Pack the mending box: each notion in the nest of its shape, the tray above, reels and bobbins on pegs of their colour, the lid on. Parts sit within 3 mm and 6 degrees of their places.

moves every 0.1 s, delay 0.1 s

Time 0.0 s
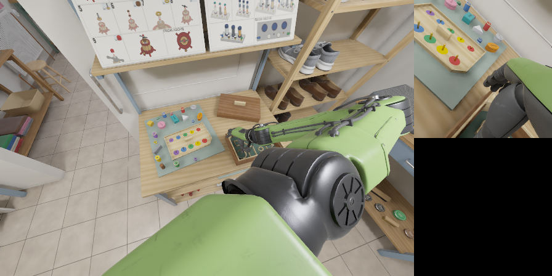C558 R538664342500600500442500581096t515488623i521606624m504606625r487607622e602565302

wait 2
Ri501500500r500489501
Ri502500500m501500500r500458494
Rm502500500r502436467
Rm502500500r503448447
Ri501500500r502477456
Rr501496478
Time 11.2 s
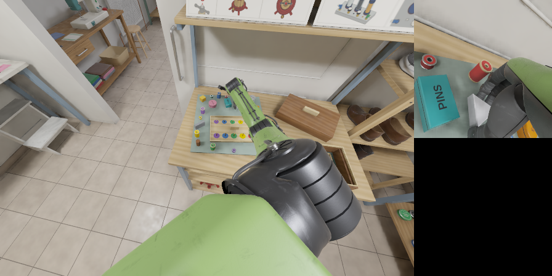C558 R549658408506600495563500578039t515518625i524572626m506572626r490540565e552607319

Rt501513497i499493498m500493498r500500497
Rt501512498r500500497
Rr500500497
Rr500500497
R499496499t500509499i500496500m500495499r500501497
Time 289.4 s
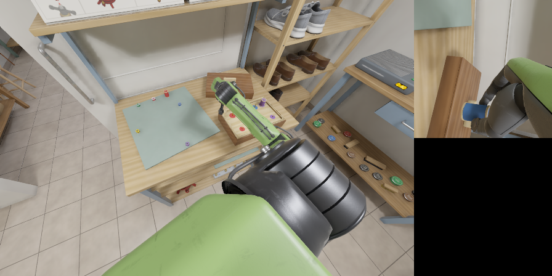C558 R523621398554560559426500567010t515530624i515565625m507545564r490542557e564612307

B500500456
R499499500 B500500460
B500500465
B500500469
R499500500t499507498i501492498 B500500473
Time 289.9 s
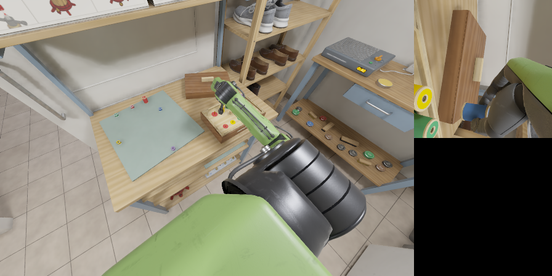C558 R523621398554559559426500567010t515530624i515565625m507545564r490542557e565612307

B500500477
B500500482
R499500500 B500500486
B500500491
Rt501508498
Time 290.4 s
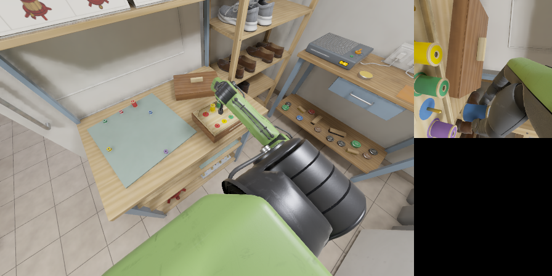C558 R523621398554560559426500567010t514530624i515565625m507545564r490542557e565612306

hold
hold
R501503497500502503500
R502507495499503506500
R503512495499503507500
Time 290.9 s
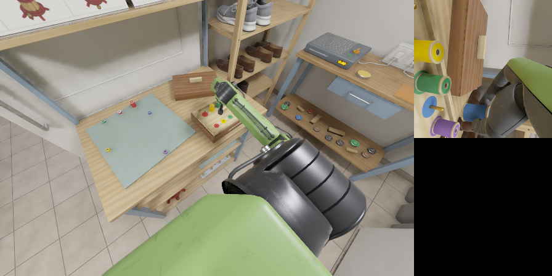C558 R523622397553562558428498569010t514530624i515565625m507545564r490542557e567612305

R503515496499502506500
R502515498499501504500
R501513499500499502500t502508498
R500510499500498501500
R500509499500498500500
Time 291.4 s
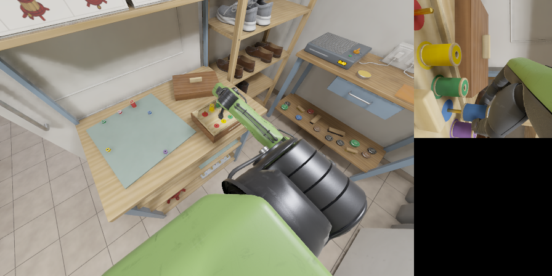C558 R524629396549566557428494570010t514530624i515565625m507545564r490542557e569612303

R501509499500498500500
R501509499500498500500
R500508500500498500500
R500508500500498500500
R500508499500498500500
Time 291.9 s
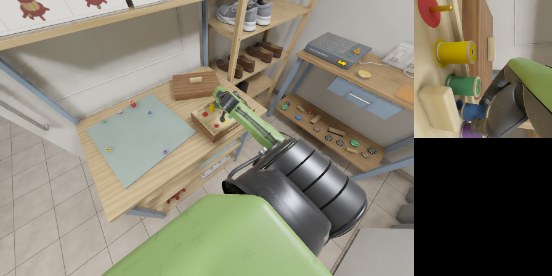C558 R524633396547566559426493567010t515530624i515565625m507545564r490542557e570613301

R500507499500498500500
R500505500
hold
hold
hold
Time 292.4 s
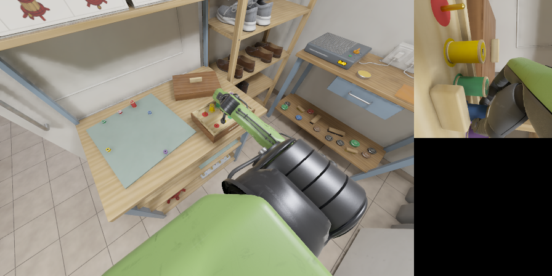C558 R524636396546566560425493565010t514530624i515565625m507545564r490542557e571613300

Rt501504499i501496499
Rt501500500i500499500
Rt500498500i500501500
Rt500497500i500502500
Rt500496500i500504500
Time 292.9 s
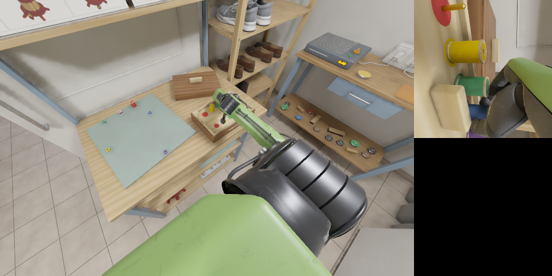C558 R524636396546566559425494566012t514528624i515567626m507545564r490542557e571613300

Rt500494500i500506500m500499502r500499502
Ri500504500m500499505r500499505
Rm500500506r500498506
Rt501498500m500500506r500499506
Rt501499500m499500505r500499504
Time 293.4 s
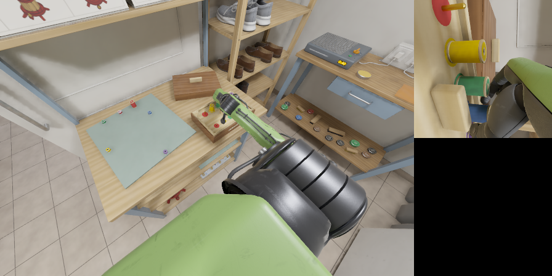C558 R524636396546566559425494566021t514522624i515572626m507544569r490540562e571613300

R499495500r500500503
R499487500501501499500
R499479500501503499500m500500501
R500475500500505500500
R500479500500505500500
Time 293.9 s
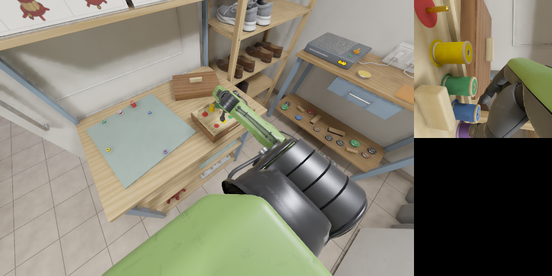C558 R524629396549565558427493568021t515522624i515573626m506544574r490540566e570612302

R500489500500503500500
R500497500
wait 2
Rt500499500i500501500m500500501
Rt500492502i501509502m500501510
Rt500480501i504521501m499514535
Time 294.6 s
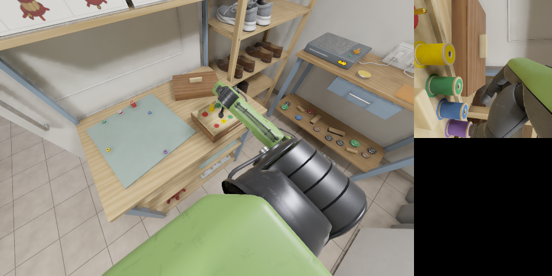C558 R524626396550565557429493570021t515522624i515573626m506544574r490540566e570612303

Rt500473500i504524500m499537548
Rt500474497i506523497m500557539
Ri505514497m501544517
Ri504507498m501527502
Rm501512499
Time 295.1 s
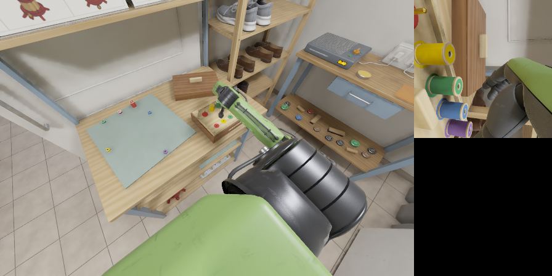C558 R524626396550565557429493570096t515489623i522605625m506597626r490540566e570612303

hold
hold
hold
R498499506499503502500t500511501i500491501m500494500
R496499513498506505500t500517501i500485501m500488500
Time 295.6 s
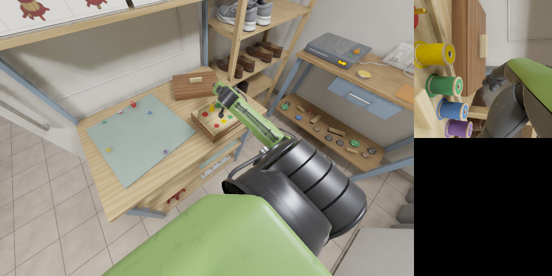C558 R524626396550565557429493570096t515488623i524606624m506606625r490540566e570612303

R494499518496509507500t500516501i500486500m500488500
R493499520495511508500t500513500i500488500m500488500
R493498522494512509500t500514500i500488500m500488500
R494498522494513510500t500506500i500488500m500488500
R494499521494514511500t500505500i500495500m500489500
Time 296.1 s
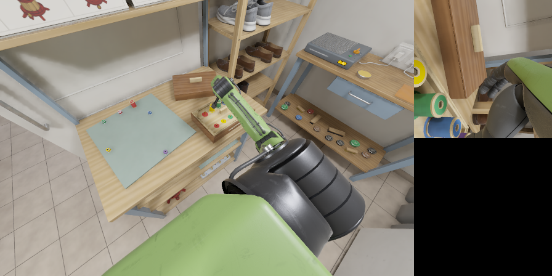C558 R522626404550575543443491581062t515510624i524585625m506589625r490540566e557613311

R495499520494514511500t500503500i500496500m500495500
R495498520494514511500m500496500
R496498519495513511500t500501500i500499500m500499500
R496498518496513512500t500505500i500497500m500496500r500500498
R496498518497514512500t500501500i500499500m500499500r499500500
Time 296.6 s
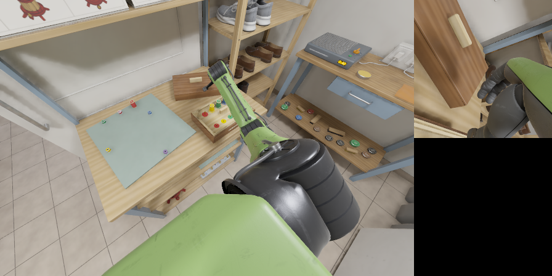C558 R519626414541588523466492594047t515516624i523577625m506578625r490540566e543608321

R496498518497514513500t500506500i500496500m500497500r500500499
R496499519498514513500t500499500i500501500m500501500r500500501
R496500520498513513500
R496499521499513513500t500497500
R496499521500512512500
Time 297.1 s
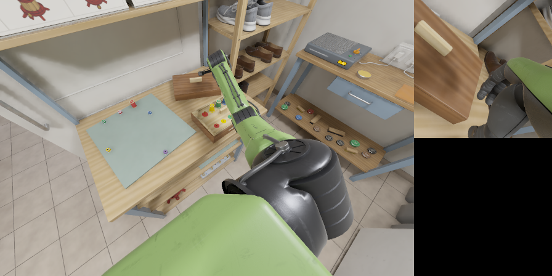C558 R516626424523597509493492599043t515518624i523576625m506577625r490540565e534599329

R495500521501510512500
R495500520502508511500
R496499517503507509500
R498499510502504505500
hold
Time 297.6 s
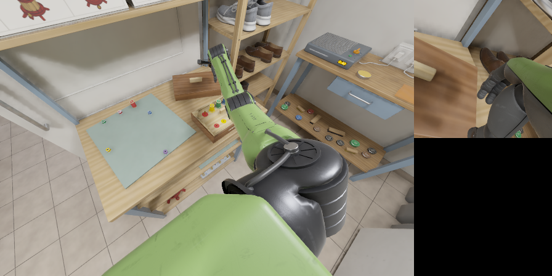C558 R513626435504600508513491599045t515517624i524577625m506577625r490540566e527588336

hold
hold
hold
R499500500500500500500
B500500506
B500500519
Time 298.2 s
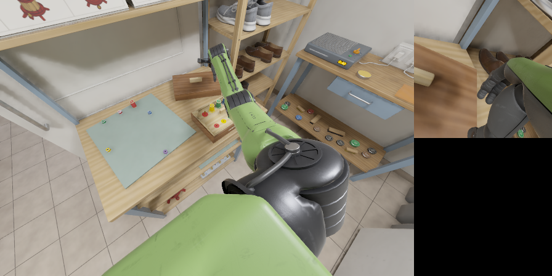C558 R512626435503600508514491599045t515517624i524577625m506577625r490540566e527588336

R498499499 B500500534
B500500548
R498500499 B500500558
R499500500 B500500568
R499500500 B500500573
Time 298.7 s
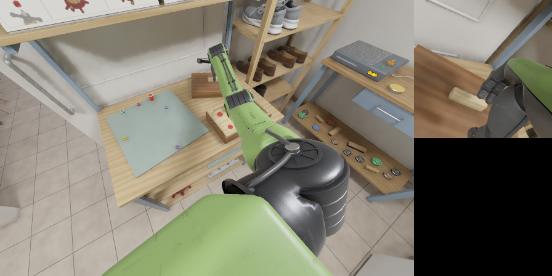C558 R512626435503600508513491599045t515517624i523577625m506577625r490540566e530588335

B500500577
B500500578
R499499499500500500500 B500500576
B500500571
B500500562
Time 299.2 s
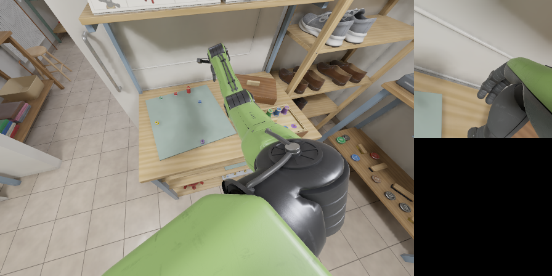C558 R512626435503600508513491599045t515517624i523577625m506577625r490540566e530588335

R501500500 B500500553
B500500542
R502500500 B500500529
B500500514
R502500500
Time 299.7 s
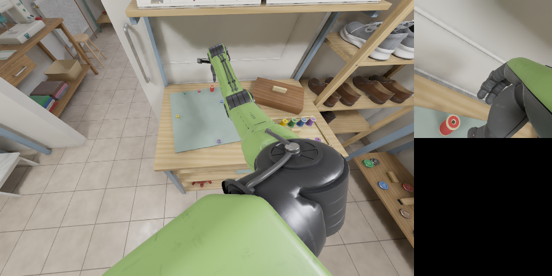C558 R512626435503600508513491599045t515517624i523577625m506577625r490540566e528589336

hold
R501500501500500500500
hold
R499499500
hold
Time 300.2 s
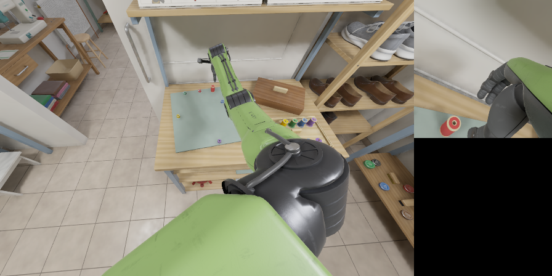C558 R512626435503600508513491599045t515517624i523577625m506577625r490540566e527588336

hold
R495507502500498500500
R490516503500497501500
R491524502500497501500
R496529501
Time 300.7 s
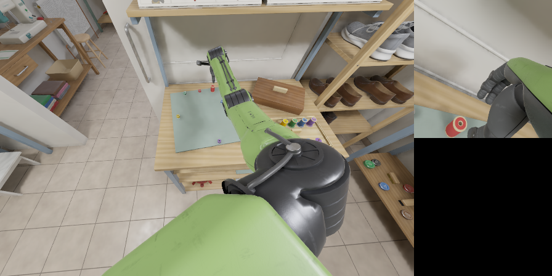C558 R510630436502600508511491599045t515517624i523577625m506577625r490540566e526588336

R500530500500498500500
R501525500
R500519500500499501500
R499514500
R500509500
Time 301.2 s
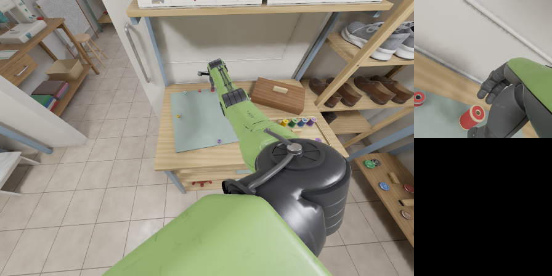C558 R510643436501600508508492599045t515517624i523577625m506577625r490540566e523587336

R500506500
R500503500501500500500
hold
R500500500500500500500
hold
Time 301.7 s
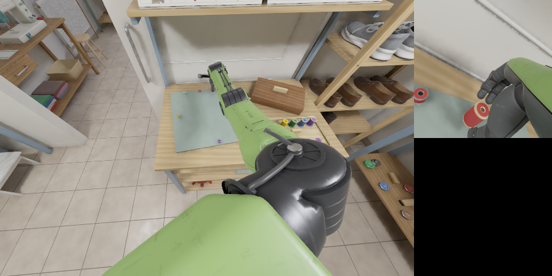C558 R510646436501600509508491599045t515517624i523577625m506577625r490540566e523587336

hold
Rt500505500i500496500m500496500
Ri500495500m500495500
Rt500505500i500495500m500495500
Rt500504500i500495500m500495500
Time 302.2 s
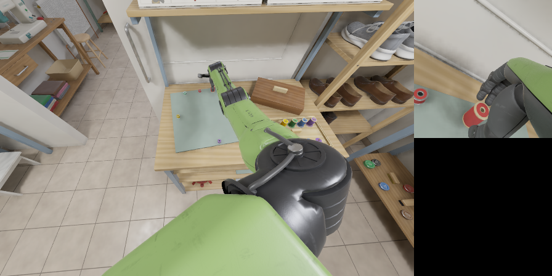C558 R510646436501600508508492599038t515520624i523573625m506573625r490540566e523586337

Rt500504500i500495500m500495500
Rt500504500i500495500m500495500
Rt500504500i500495500m500495500
Rt500504500i500495500m500495500
Rt500504500i500495500m500495500
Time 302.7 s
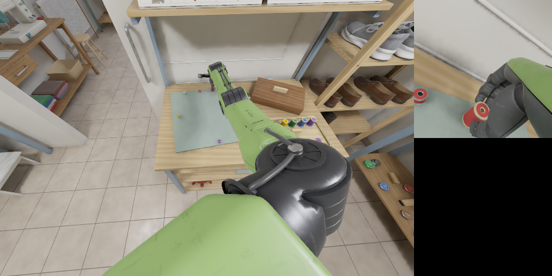C558 R510646436501600508508492599025t515526624i524566625m506566625r490540566e523586337

Rt500504500i500495500m500495500
Rt500499500i500500499m500495500
Rt500501500i500498500m500499500
Rt500507498i500497499m500499499
Rt501509498i499496499m500499499r500500497
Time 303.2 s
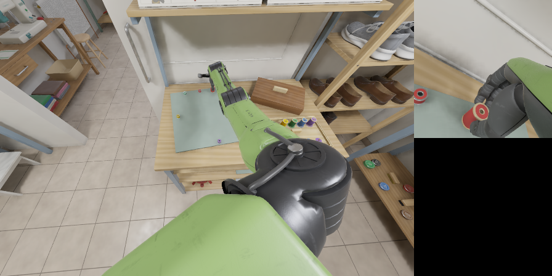C558 R510645436501600508508492599021t515526625i524563626m506561626r490540566e523586337

Rt501507499i499496499
Rt501506499m500498499r500500497
Ri500495499r500500497
hold
Rr500501498
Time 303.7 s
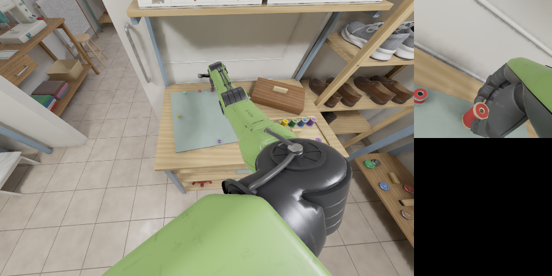C558 R510646436501600508508492599019t515528625i524563626m506561625r490540562e523586337

R500499499t501507499i499495499r500501498
R500493500m500498499
R500486500500500499500t501507498r500501499
R498481498
R496481493500500498500r500501499
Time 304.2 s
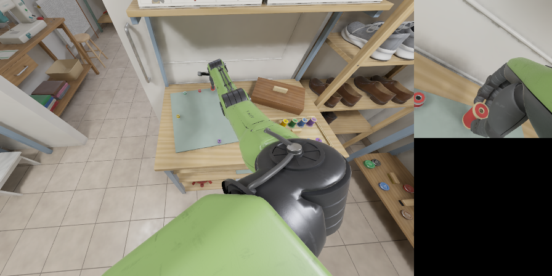C558 R510642436502600509508491599019t515528625i524563626m506561625r490542559e523587336

R491484486500499498500
R486488479500498498500
R481493471499497499500t502508498i499494498m500497499
R479496465499497500500r500500499
R476500460500496501500
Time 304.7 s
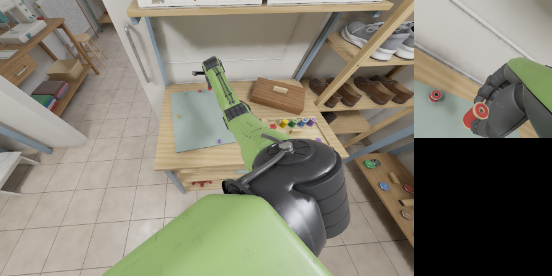C558 R503635426504600509505491599019t515528624i524563626m506561625r490542558e527598330

R474502456500495501500
R472504455500493501500
R471504454499492501500
R471505454499490501500
R471505455499489500500
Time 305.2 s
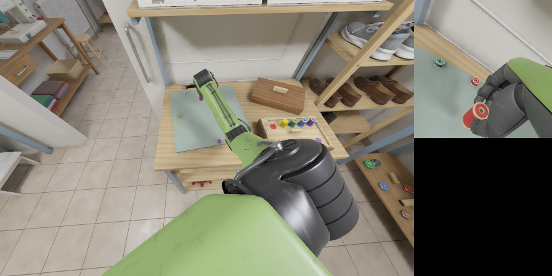C558 R490636403502600510494491599019t515528624i524562626m506561625r490542557e530613317

R472506455499488500500
R472505456499487500500
R473504458499487500500m500499500
R475503461499488501500
R478503466499490501500
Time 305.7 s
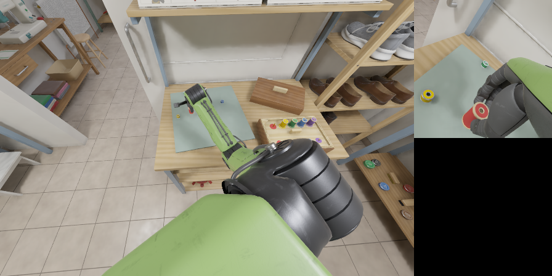C558 R477638381500600509472491596019t515528624i524563626m506561625r490542557e527623303

R482501472499492501500
R489500484499495501500
R495501494500498500500
R499501499
hold
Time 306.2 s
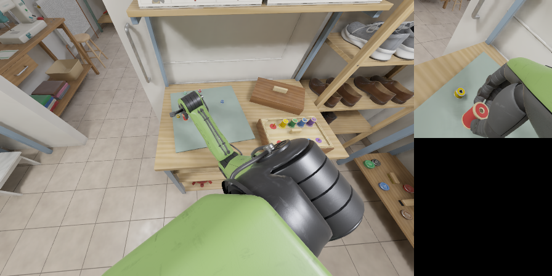C558 R471639371498600508463491592019t515528624i524563626m506561625r490542557e523627295

R500499500
R499495500e499495500
R499487500e499487500
R500479500e499480500
R500474500e499477502
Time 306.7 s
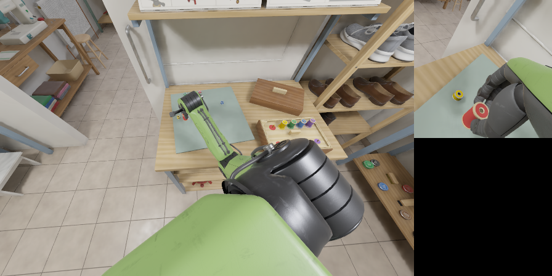C558 R471639371497600508463492592019t515528624i524563626m506561625r490542557e523628295

R500474500e499477502
R500476500e499478501
R500479500e500479500
R500479500e500479500
R500483500e501480498
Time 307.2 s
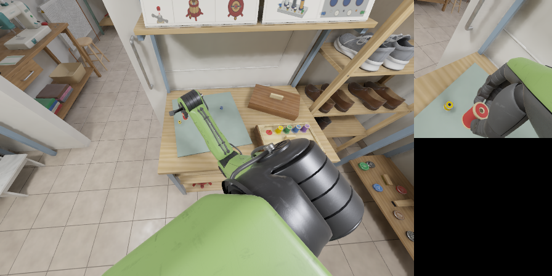C558 R471637371498600508463491593019t515528624i524563626m506561625r490542557e523628296

R500490499e502484497
R500497499
hold
hold
hold
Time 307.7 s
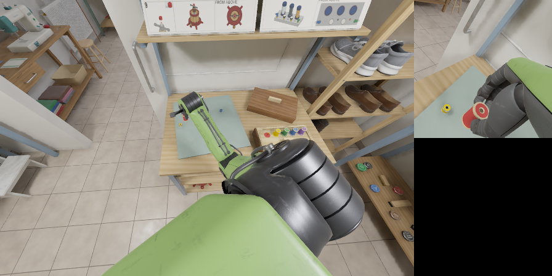C558 R471639371498600508463492592019t515528624i524563626m506561625r490542557e523627295

hold
B500500497
B500500489
B500500476
R501500500 B500500463
B500500452
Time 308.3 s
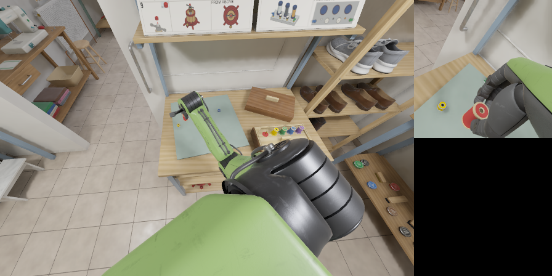C558 R471639371498600508463492592019t515528624i524563626m506561625r490542557e524627295

R501500500 B500500443
B500500435
B500500428
R501499500 B500500423
B500500420
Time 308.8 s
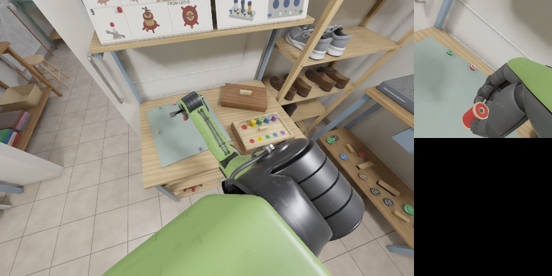C558 R471639371498600508463491593019t515528624i524563626m506561625r490542557e524627295

B500500419
B500500419
B500500422
B500500426
B500500432
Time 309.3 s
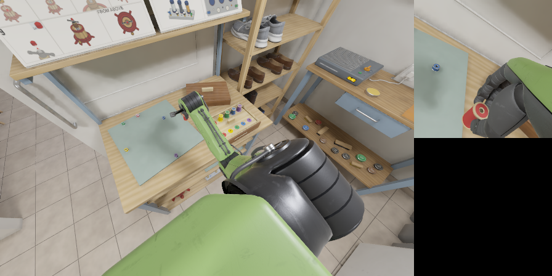C558 R471639371498600508463491593019t515528624i524563626m506561625r490542557e524627295

B500500439
B500500449
R499500500 B500500460
B500500472
R499500500 B500500484
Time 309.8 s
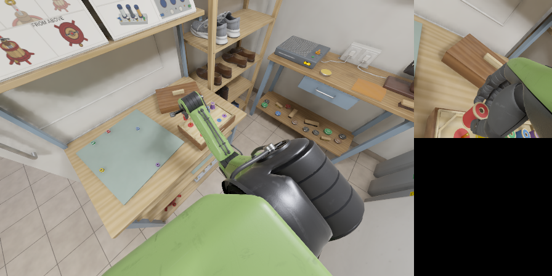C558 R471639371498600508463491593019t515528624i524563626m506561625r490542557e523627295

R498500500
hold
hold
hold
hold
